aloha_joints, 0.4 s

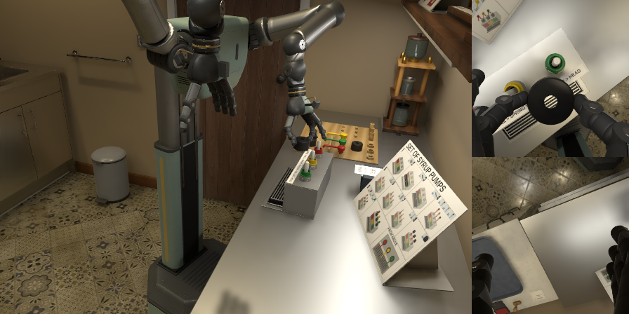R joints -10 140 6 94 -76 48 18, 449 -501 1320, 0 0 -100, 0 100 0, 126, tips 0 -75 145, 23 74 147, 0 74 147, -23 74 147. L joints 111 14 -106 116 -67 -6 -104, 483 -28 1111, 30 -14 -94, -43 -90 0, 46, tips 0 33 145, 23 -78 145, 0 -30 146, -23 -78 145. Torso joints 858. Base. Camera 974 -1141 1626, -51 74 -44, 82 58 3
[1.930, 0.239, -1.845, 2.022, -1.170, -0.100, -1.809, 0.36, 0.000, 0.033, 0.145, 0.023, -0.078, 0.145, 0.000, -0.030, 0.146, -0.023, -0.078, 0.145, -0.172, 2.438, 0.098, 1.648, -1.320, 0.834, 0.314, 1.00, 0.000, -0.075, 0.145, 0.023, 0.074, 0.147, 0.000, 0.074, 0.147, -0.023, 0.074, 0.147, 0.858, 0.000, 0.000, 0.000]

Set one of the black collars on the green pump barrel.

[1.883, 0.219, -1.852, 1.963, -1.146, -0.128, -1.893, 0.25, 0.000, 0.020, 0.142, 0.023, -0.077, 0.145, 0.000, -0.011, 0.141, -0.023, -0.077, 0.145, -0.169, 2.440, 0.097, 1.647, -1.323, 0.837, 0.311, 1.00, 0.000, -0.075, 0.145, 0.023, 0.074, 0.147, 0.000, 0.074, 0.147, -0.023, 0.074, 0.147, 0.857, 0.000, 0.000, 0.000]
